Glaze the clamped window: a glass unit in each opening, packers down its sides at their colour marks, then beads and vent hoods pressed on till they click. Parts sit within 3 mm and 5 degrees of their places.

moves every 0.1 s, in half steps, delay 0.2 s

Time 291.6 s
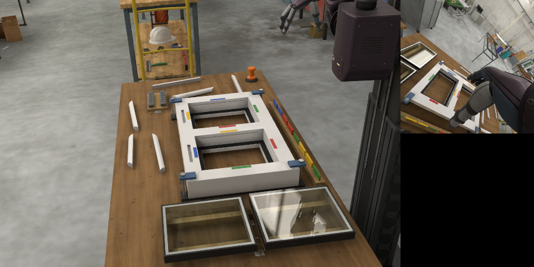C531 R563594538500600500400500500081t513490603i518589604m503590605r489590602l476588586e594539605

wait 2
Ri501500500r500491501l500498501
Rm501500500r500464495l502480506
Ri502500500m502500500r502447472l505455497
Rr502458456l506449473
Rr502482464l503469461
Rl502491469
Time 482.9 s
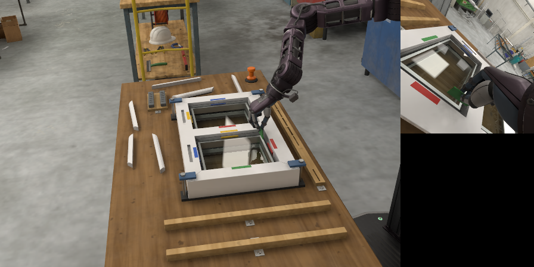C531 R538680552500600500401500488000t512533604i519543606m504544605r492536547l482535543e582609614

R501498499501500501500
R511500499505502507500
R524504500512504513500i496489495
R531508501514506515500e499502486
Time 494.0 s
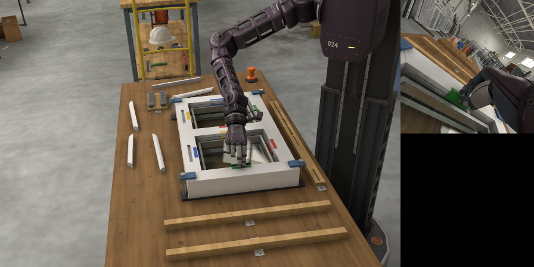C531 R519685508497593464498464407008t511524605i519542605m505547605r492536547l482535543e511627606

R503504487t502496499i502519500m500513500r500500503l501498502
R502506486t502502499m500505500l501498505
R501506490t502494499i500516499m500509500r500497504l500499504
R503504497i499506500r500498504
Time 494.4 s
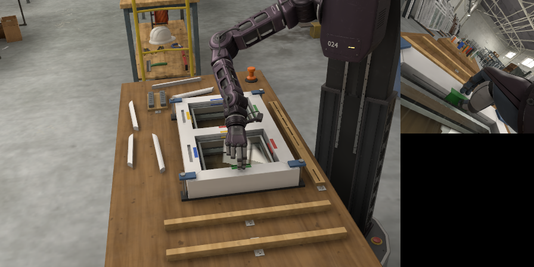C531 R519686506497593464498464407027t512517605i521557605m505556605r492536549l482533545e512628604

Rt502497499r500500503l500500501
Rr500501503l500500501
Ri500499500r500500502l500500501
Rt502498501l500500501
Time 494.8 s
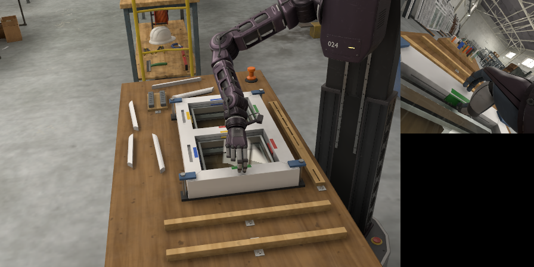C531 R519686506497593464499464407035t512515603i520563605m505562605r492535553l482533548e512628604

Rr500499501l501500502
hold
Rt502498501
hold
Rt502498501
R501502501
hold
R500502503
R502502504
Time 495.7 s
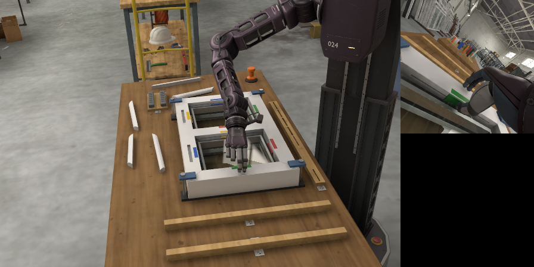C531 R519686506497593464499464407035t513515604i520562605m505562605r492534555l482533550e512628605

R502502507
R501502508
R501498511t500497501
R501474511510502498500
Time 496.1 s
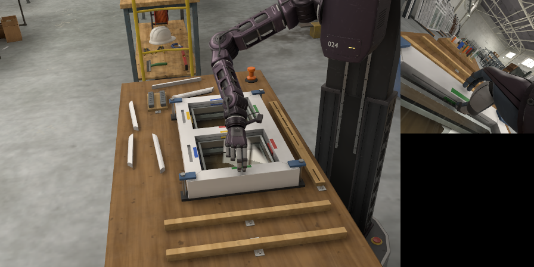C531 R518686507497593464498464407034t514516604i520562605m505562605r492534555l482533550e512628606

R499448510518502497500t499497501
R500450506517502499500t499502500e481442491
R503476503t499504499e497492503
Re508528512
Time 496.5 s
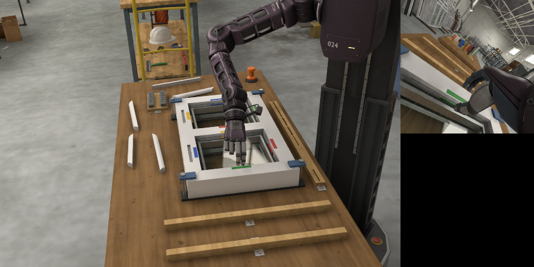C531 R518679509498596472497472404037t514513605i520562605m505562605r492534555l482533550e509619605

Re514544518
Re517548517
Re521552513
Re523552513
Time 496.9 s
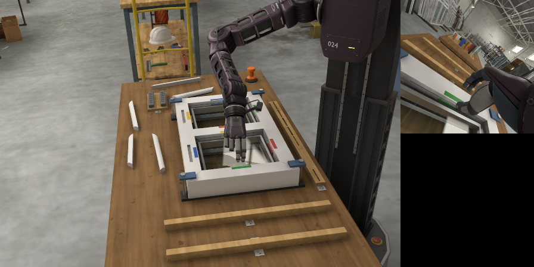C531 R518678509498596473497473404033t513516604i520562605m505562605r492534555l482533550e511626608

Re526554510
Re529554510
R502498507503504500500m500499500e530552511
R491486546510522498500t500505499i500497499m500497499r500500499l500500499e519532539
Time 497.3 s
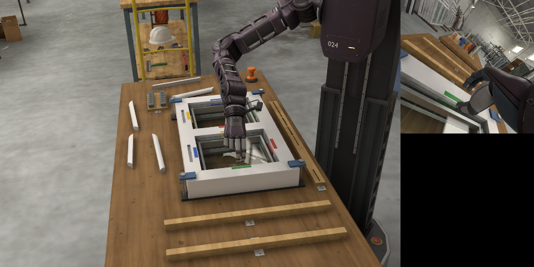C531 R518678509498596473497473404033t513517604i520562605m505562605r492534555l482533550e516637610

R481474590514544496500t500502500i500497500m500498500r499500500l499500500
R473476623511560497500t500504500m500498500l500500499
R471488635506566500500t500498500i500501500m500501500r500500501l500500501
R471498638501568501500t499500500i500500501m499500500
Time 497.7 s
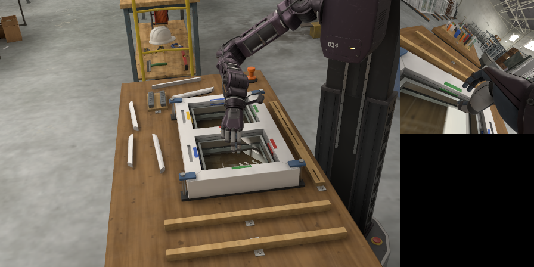C531 R514675528494598482467481407027t513520604i520560605m505560605r491534555l482533550e519640622

R473500633500568500500i500500501m499500500
R473500633500568500500i500499500m500499500
R471500635500568500500
R471500635500568500500
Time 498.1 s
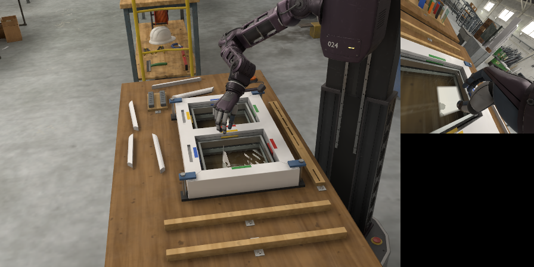C531 R507675555486598486430481432027t512519604i520559606m505559605r492534556l482533550e522636642

R471500635500568500500e501418565
R471500635501568501500
R470500631501566501500
R474500613501556499500
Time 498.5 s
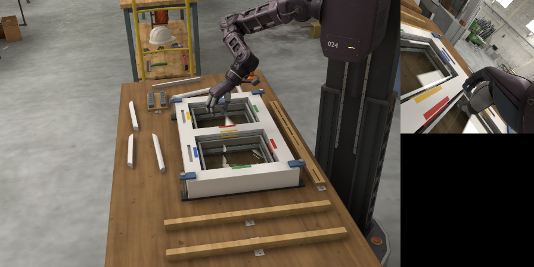C531 R502675579482598492409480465027t512519604i520559605m505559605r492534556l482533550e523621656

R478500598501548499500
R482500583501544501500
R479500593501550501500
R473500615501558499500
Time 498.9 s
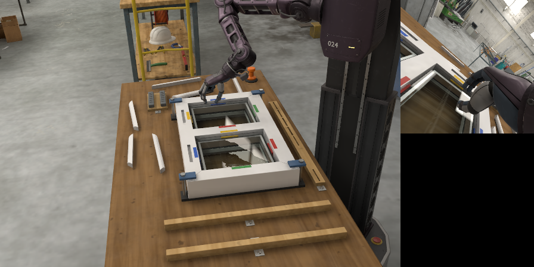C531 R497675599481598499402481498027t512519604i520559605m505559605r492534556l482533550e518598655

R467498634501566499500
R467498639501570501500
R469498638501570501500
R467498637500568500500
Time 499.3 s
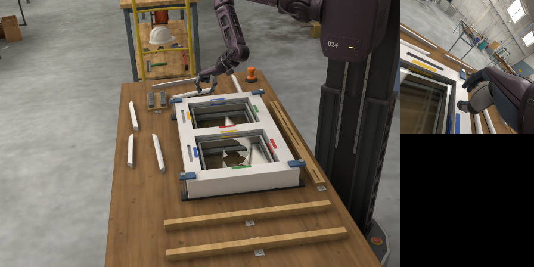C531 R491675624482598507409481538027t512519604i520559605m505559605r492534556l482533550e516581649

R467498639500568500500
R467498637500568500500
R468510635503568500500
R469528628503564500500e496532510
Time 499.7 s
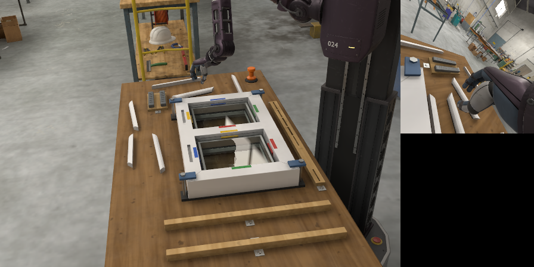C531 R485675650487598514435481574027t512519604i520559605m505559605r492534556l482533551e518575650

R479554593500546500500
R488576553500526500500
R498580520500512500500
R503570505
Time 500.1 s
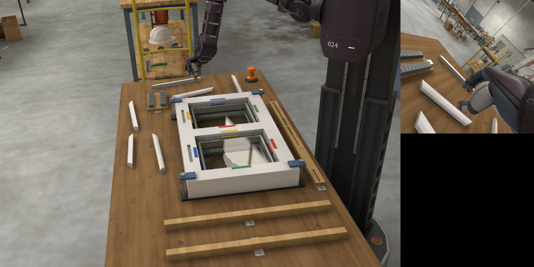C531 R480684669493598517462481591027t512519604i520559605m505559605r492534556l482533551e517585653

R503544500
R501520499
hold
R501498499
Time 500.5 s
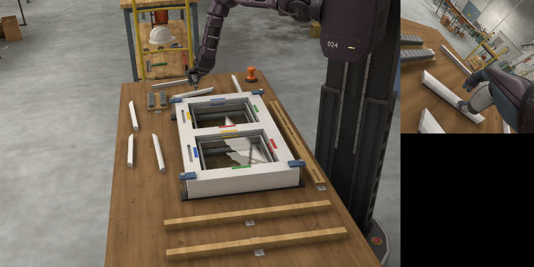C531 R480695670493598517464481591027t512519604i520559605m505559605r492534556l482533551e518596656

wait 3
R500498497
R498498496
hold
hold
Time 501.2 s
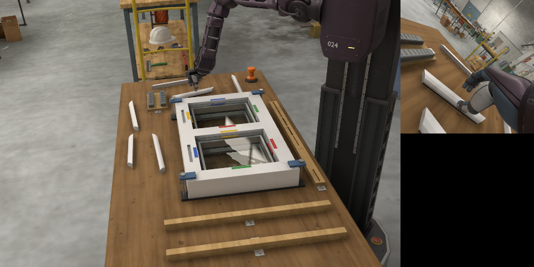C531 R480694670493598517464481591027t512519604i520559605m505559605r492534556l482533551e518596656

R501498499
hold
R501490499
R501468499
R501440499
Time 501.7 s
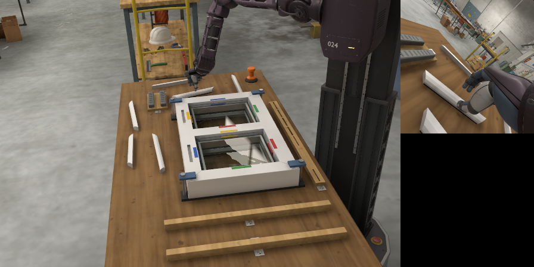C531 R480694670493598517464481591027t512519604i520559605m505559605r492534556l482533551e518596656

R504412498
R503392497
R501384499
R501384499e520392459
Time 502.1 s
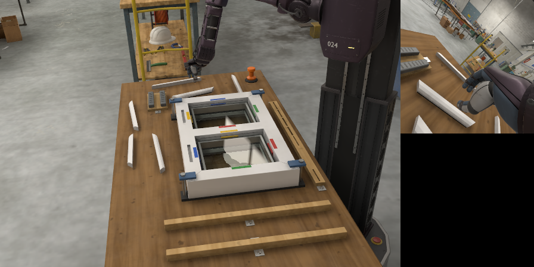C531 R480679670493598518464481591027t512519604i520559605m505559605r492534556l482533551e518579651

R501388499e527398460
R501398499e531414466
R501422499
R501446499
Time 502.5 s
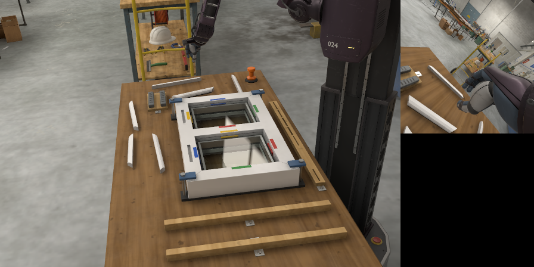C531 R480654670492598517464481591027t512519604i520559605m505559605r492534556l482533551e523558644

R501474499
hold
hold
hold
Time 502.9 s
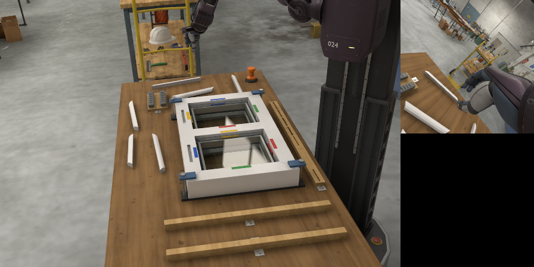C531 R480650670493598517464481591027t512519604i520559605m505559605r492534556l482533551e526553642

R501502496500498500500
R497510489499494499500
R490522478497486495500e492520515
R482538463494478489500e490534526
R474552445491470486500e487548536
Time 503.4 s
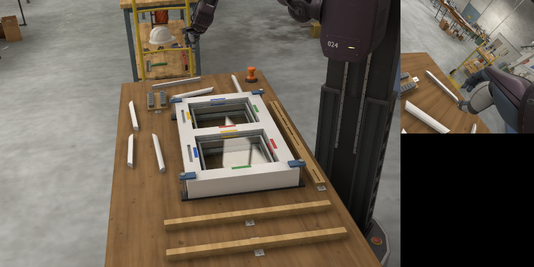C531 R479652668494598516459483590027t512519604i520559605m505559605r492534556l482533551e525554643

R467562428488462487500e485560541
R462566410487454488500e483576544
R457568392485446490500e483590544
R452564377486442495500e484602539
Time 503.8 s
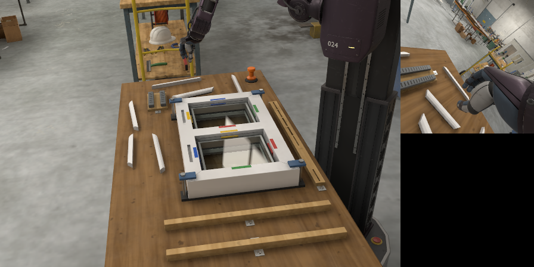C531 R474662658500600509441492580027t512519604i520559605m505559605r492534556l482533551e523566650

R448556363484438500500e483618531
R447544352488438505500e486626519
R445532342488440511500
R445518342490444515500
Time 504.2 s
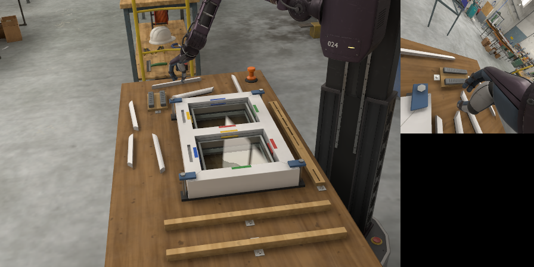C531 R464674633502600500414502551027t512519604i520559605m505559605r492534556l482533551e519587657

R447504346491450519500
R452492356494456522500e494630452
R456484362497462521500e499626438
R464480375500468521500e503616425
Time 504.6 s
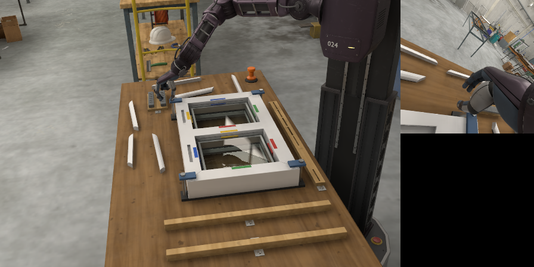C531 R452677599492599493401493514027t512519604i520559605m505559605r492534556l482533551e517614651

R472480387503474518500e506602415
R481482401504478514500e510588410
R489486410505482510500e513572410
R495490421506484508500e515560411
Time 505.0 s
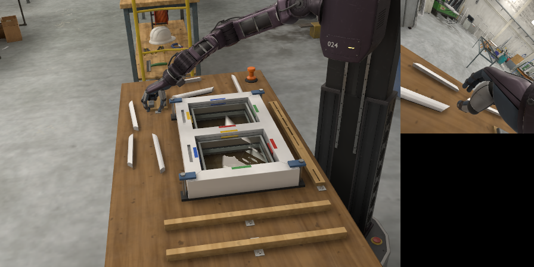C531 R446674578483598492402483496027t512519604i520559605m505559605r492534556l482533551e518634635

R503494430507486504500e515546417
R506498442506488502500e517536427
R508498451506490500500e515524438
R509500463e511516451
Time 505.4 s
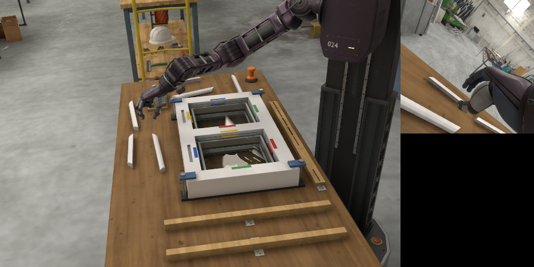C531 R445672562481598494403480484027t512519604i520559605m505559605r492534556l482533551e521644618

R508500475503496500500e507510468
R506500487e505506483
R504498496
hold
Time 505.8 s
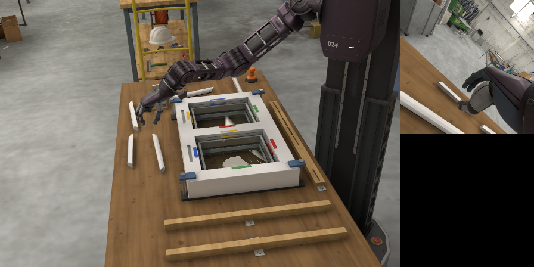C531 R446672556481598496404481480027t512519604i520559605m505559605r492534556l482533551e523647611

hold
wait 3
R504498501
hold
hold
